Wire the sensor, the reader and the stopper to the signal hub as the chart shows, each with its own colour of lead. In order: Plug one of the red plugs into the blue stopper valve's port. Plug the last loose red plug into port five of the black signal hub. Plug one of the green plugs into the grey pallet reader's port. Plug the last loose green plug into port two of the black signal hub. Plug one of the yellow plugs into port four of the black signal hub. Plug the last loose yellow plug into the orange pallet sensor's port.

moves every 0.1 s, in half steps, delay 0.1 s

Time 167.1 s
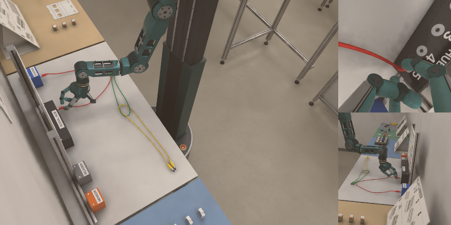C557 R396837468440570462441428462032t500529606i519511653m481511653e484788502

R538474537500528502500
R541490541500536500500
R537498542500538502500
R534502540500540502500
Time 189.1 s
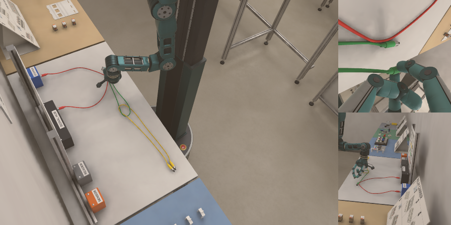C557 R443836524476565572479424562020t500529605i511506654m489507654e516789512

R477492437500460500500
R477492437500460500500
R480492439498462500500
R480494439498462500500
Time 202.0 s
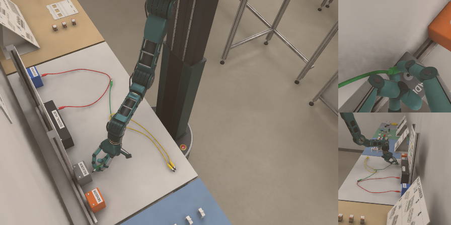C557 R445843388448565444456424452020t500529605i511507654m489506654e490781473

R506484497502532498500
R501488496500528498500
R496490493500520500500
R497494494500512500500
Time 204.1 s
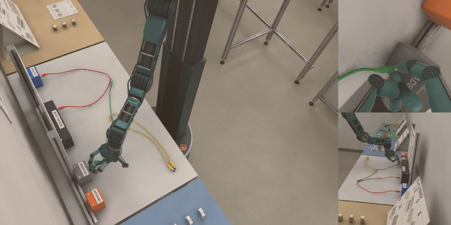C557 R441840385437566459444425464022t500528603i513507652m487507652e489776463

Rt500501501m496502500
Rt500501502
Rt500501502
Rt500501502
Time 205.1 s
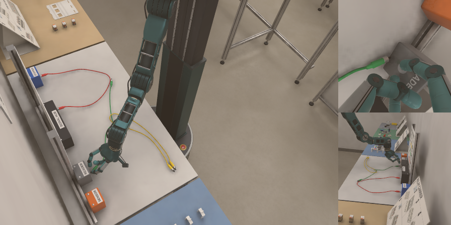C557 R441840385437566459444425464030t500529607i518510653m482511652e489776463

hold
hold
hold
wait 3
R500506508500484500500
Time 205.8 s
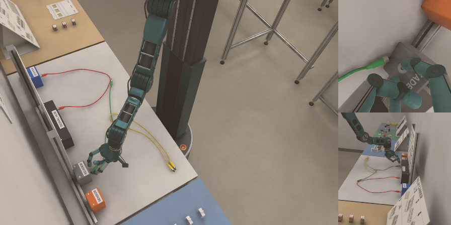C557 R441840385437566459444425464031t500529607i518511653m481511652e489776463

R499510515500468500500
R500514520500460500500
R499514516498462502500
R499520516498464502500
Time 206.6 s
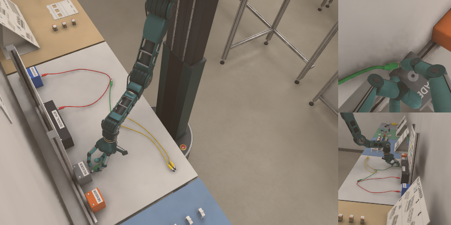C557 R442847389457565437463424446032t500529607i518511653m481511652e488781474

hold
hold
hold
hold
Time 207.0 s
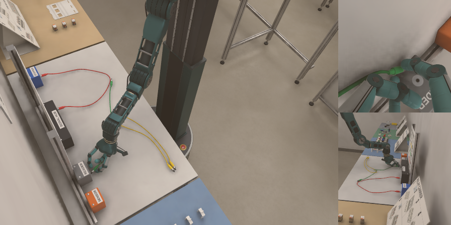C557 R442849389457565437463424446032t500529606i518511653m481511652e488781474

Ri494497501m506497501
hold
Ri494497500
Ri492496498m507496499
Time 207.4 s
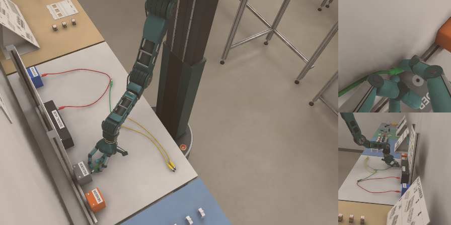C557 R442849389457565437463424446027t500529606i515509654m484509653e488781474

Ri491495497
Ri491495497m505497499
R500502500i491495496m508495497
Ri489494495m509495497
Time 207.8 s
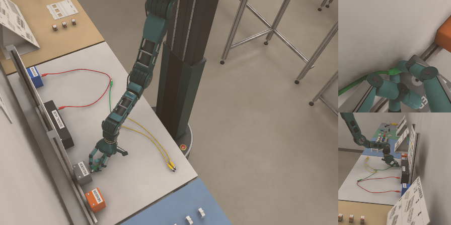C557 R442849389457565437463424446021t500529607i512507654m488507654e488781474

Ri488493494m510494496
Ri488493493m511493494
Rm512493493
Ri488493493
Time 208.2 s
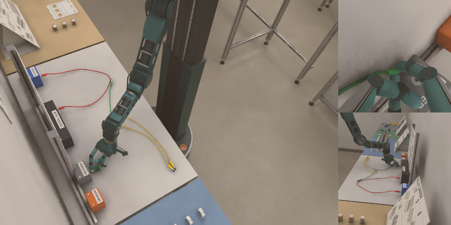C557 R442848389457565437463424447020t500529607i511506654m488507654e488781474

hold
R500496500
R502490500502502500500
R506484497500510500500
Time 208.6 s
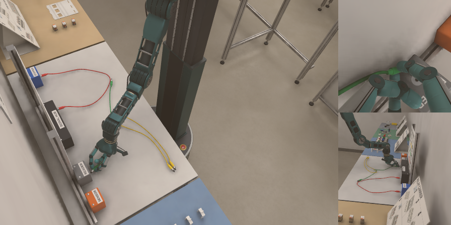C557 R442848389457565437463424446020t500529606i511506654m489506654e488781474

R509480496500520500500
R513480495502528500500
R515478493502532498500
R515478493502534498500
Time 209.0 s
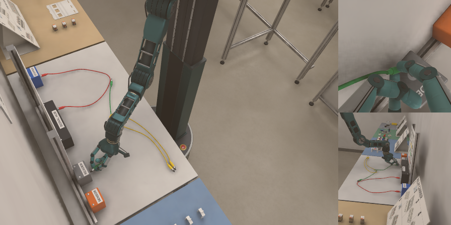C557 R443845389450566444457425451020t500529606i511506654m489506654e490781473

R513480493500532500500
R507484493500526500500
R500488492500520500500
R497492494
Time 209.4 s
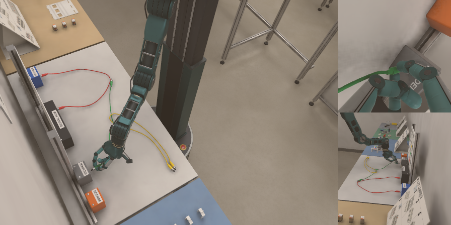C557 R446841388439566456446425461020t500529607i511506654m489506654e491779468

hold
R500500500
hold
hold
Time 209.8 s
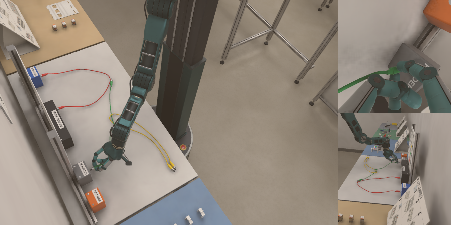C557 R445840387437566459445425464020t500529606i511506654m489506654e491778467

R500502500
R496502499
R488502492500502498500
R482500489
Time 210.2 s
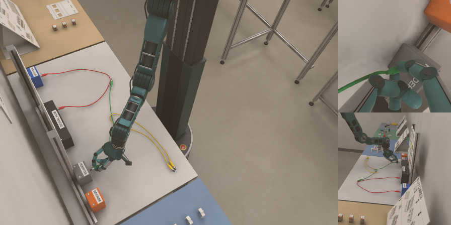C557 R445840387437566459444425464020t500529607i511506654m489506654e491778466

R486500491
hold
hold
hold
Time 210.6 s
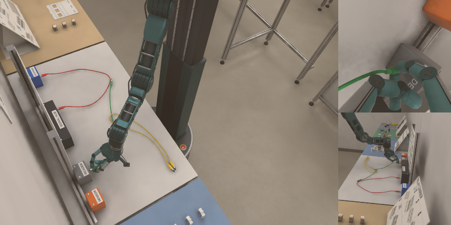C557 R443840386438567459444426464020t500529606i511506653m489506654e490777464

hold
hold
hold
hold
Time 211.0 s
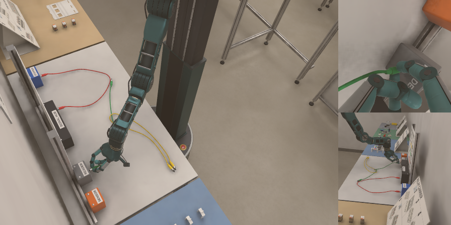C557 R443840386438567459443426464020t500529607i511506653m489506654e490777464

R493500497
R493500495
R493498495
R493498495500500502500
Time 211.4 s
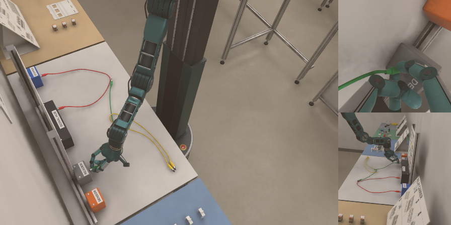C557 R443840386438567460443426464020t500529607i511506653m489506654e489776464

hold
hold
hold
R502500502
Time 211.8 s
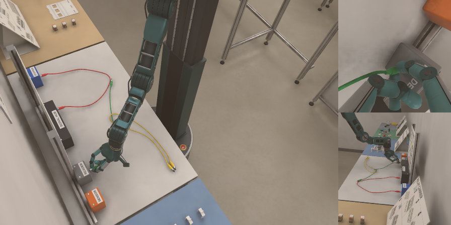C557 R442840386437567460444426464020t500529606i510506653m489506654e489776464

R507500507
R507500507
hold
hold
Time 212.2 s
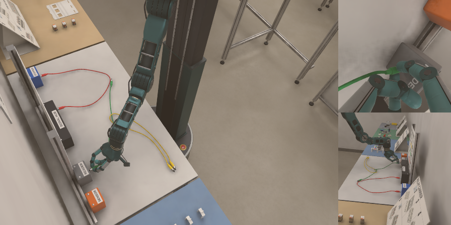C557 R443840386437567460444425464020t500529607i511506653m489507654e490777465

hold
hold
hold
hold
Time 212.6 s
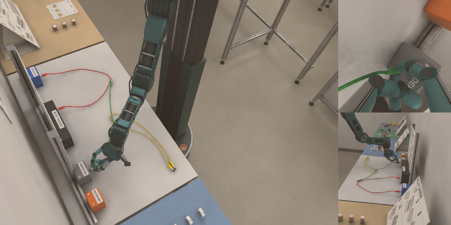C557 R444840387437567460444425464020t500529606i511506653m489507654e490777465

R500500498
hold
hold
R500500500
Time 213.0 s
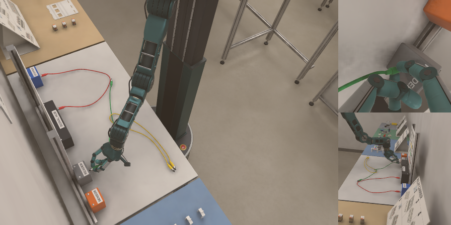C557 R444840386437567460444425464020t500529607i511506653m489507654e490777465

hold
hold
R500500502
R498500500
R491500494
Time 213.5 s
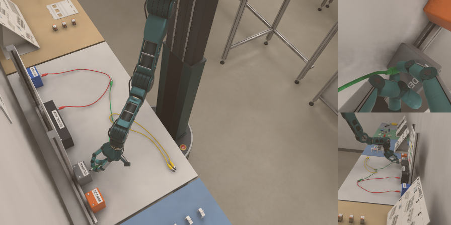C557 R444840386437567460444425464020t500529606i511506653m489507654e490777465

R486500493
Rt500500498
hold
Rt500500499
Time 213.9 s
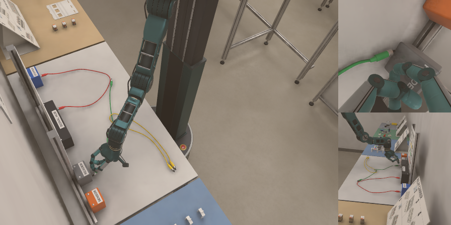C557 R442840385437567460444425464012t500529605i506503651m493504651e489776464

Rt500500501
R500500500t500500501
Rt500499498i506504501m494503500
Ri506503500
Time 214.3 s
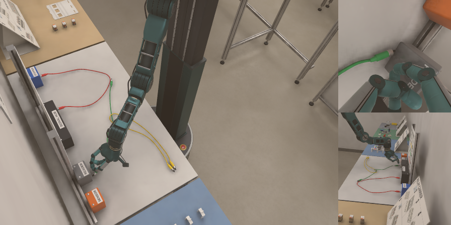C557 R442840385437567460444425464012t500529606i506503651m493504651e489776464

hold
Rt500500499i507504501m493504501
Ri508505502m492504502
Rm494504501
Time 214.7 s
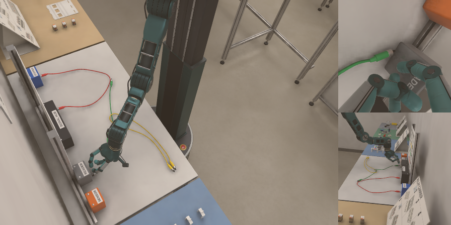C557 R442840385437567460444425464023t500529603i513507651m486508652e489776464

Rt500500501
Rt500500502i502501500
hold
Rt500501503
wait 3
R504504501500486500500
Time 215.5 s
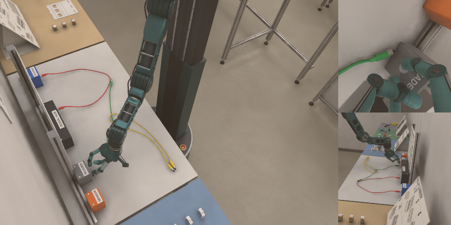C557 R442840385437567460444425464032t500530607i519511652m481511652e489776464

R507508503500474500500
R505510507498468500500
R505510507498468500500
R505512507498468502500
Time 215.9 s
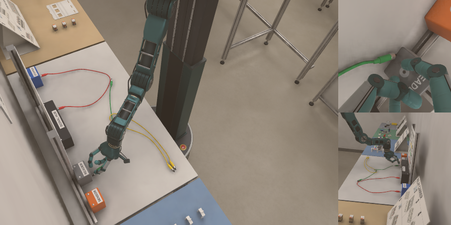C557 R443842386445566449451425455032t500530607i519511652m481511652e489778467

R507512503498468502500
R507520503500472500500
R504524501500480500500
R502526502500490500500
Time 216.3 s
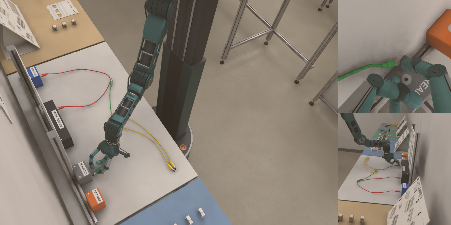C557 R445846386458566438463424446032t500530607i519511652m481511652e489780472

R500522502500496500500
hold
R500504500
R500500500
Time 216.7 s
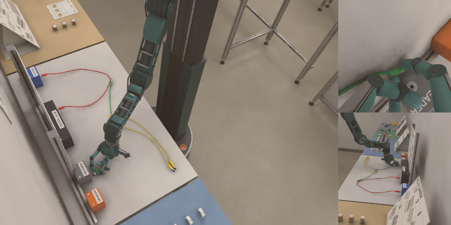C557 R445849386459565437464424445032t500530607i519511652m481511652e488780471

hold
hold
hold
hold
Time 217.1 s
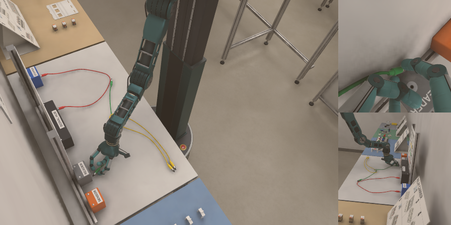C557 R445849386459566437464424445032t500530607i519511652m481511652e488780471

hold
Ri494497501m506497501
hold
hold
Ri493496499m507496499
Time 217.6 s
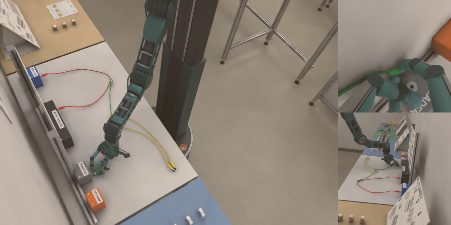C557 R445849386459566437464424445027t500530607i515509653m485509654e488780471

Ri493496499m507496499
Ri493496499m507496499
R500502502500500500500i491495497m509495497
Ri489494495m511494495
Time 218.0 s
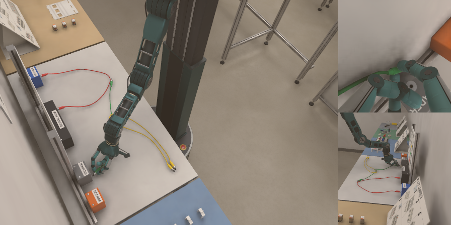C557 R445848386459565437464424445022t500530607i512507655m488507655e488780472

R500504500i488493494m512493494
hold
Rt500499499
hold
hold
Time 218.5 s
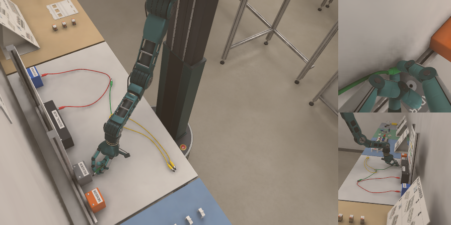C557 R445848386458565436464424446020t500529606i511507655m489507655e488780472

R500498500
R500490500500502500500
R502484500500512500500
R504480501500522500500
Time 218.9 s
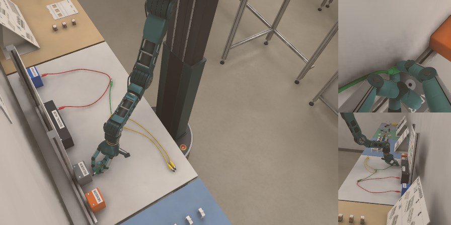C557 R445847386458565437464424446020t500529606i511507655m489506655e488781472

R507480503502528500500
R507480503502532500500
R506478501502534498500
R506480501502534498500
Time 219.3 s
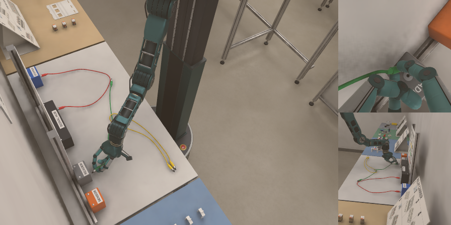C557 R446843387446566448453425454020t500529606i511506655m489506655e490780471

R499482496500528500500
R495488495500522500500
R495492497
hold
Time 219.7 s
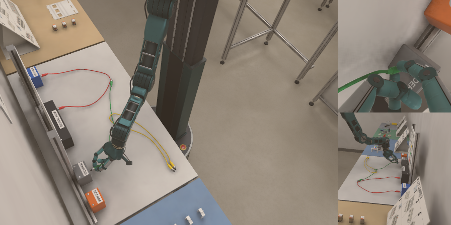C557 R445840387438567459444425464020t500529606i511506655m489507655e491778467

R500500500500500500500
hold
R500500500
hold
R496500499
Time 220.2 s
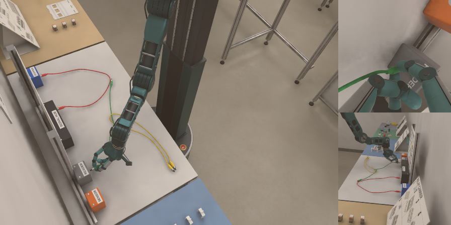C557 R445840387437567459444425464020t500529606i511506655m489507655e491778466

R489500494
R484498489
hold
R495498495
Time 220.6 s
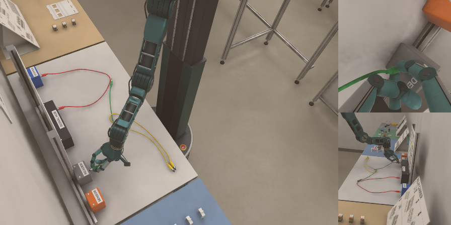C557 R443840386438567459444426463020t500529606i511506655m489506655e490777464

hold
hold
R504500501
R509500506
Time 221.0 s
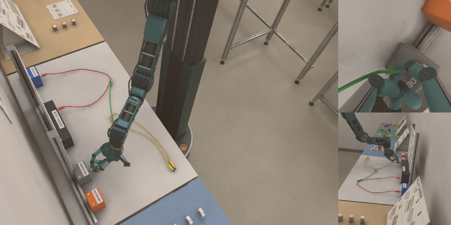C557 R443840386437567459444425464020t500529606i511506655m489506655e490777465

hold
hold
hold
hold
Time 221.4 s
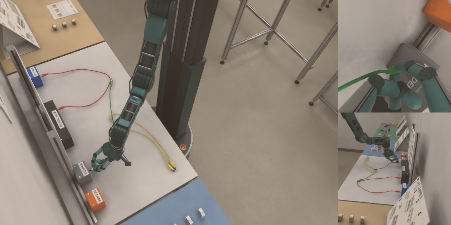C557 R444840387438567459444425464020t500529606i511506655m489506655e491778466

hold
R498502498
R493502495
R486500493
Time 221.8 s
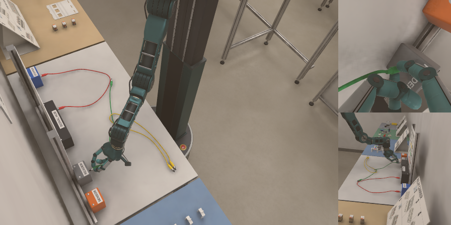C557 R444840386438567459444425464020t500529606i511506655m489506655e491778465

R489498494
hold
hold
R495500497
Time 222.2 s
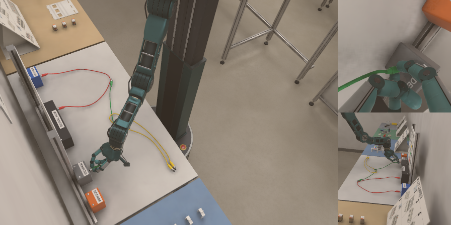C557 R443840386438567459444426463019t500529606i511506655m489506655e490777464

Rt500500497i504503500m496503500
Rt500500498i506503500m494503500
Rt500500499
Rt500500501i505503500m495503500
Rt500500502i502501499m498501499
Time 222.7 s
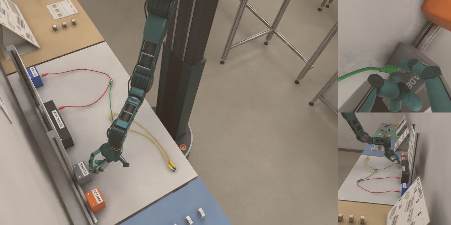C557 R442840385438567459444425464028t500529604i516509654m484510654e489776464

hold
Rt500501502i500500499m500500499
Ri500500499m500500499
hold
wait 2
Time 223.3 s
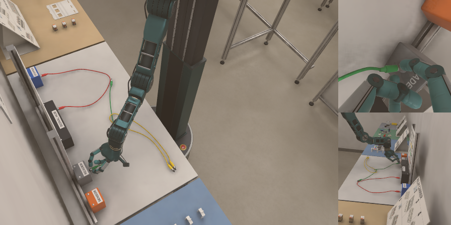C557 R442840385438567459444425464029t500530607i517510653m483510653e489776464

hold
hold
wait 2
R500500502
hold
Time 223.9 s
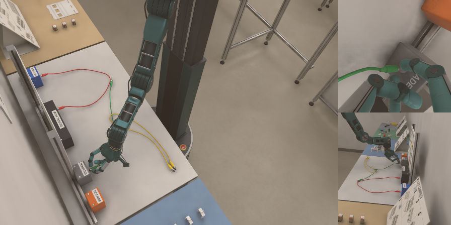C557 R442840385438567459444425464029t500530606i517510653m483510653e489776464

hold
hold
R507508507502500498500
R515514513503500495500
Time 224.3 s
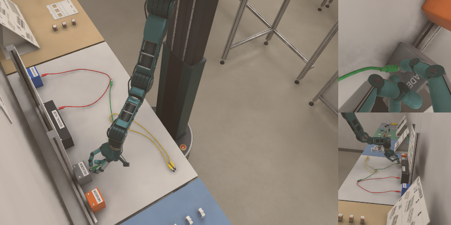C557 R443840386438567459444426463029t500530607i517510653m483510653e490777464

R518518517503500495500
R515516515
R510510510502500498500
hold
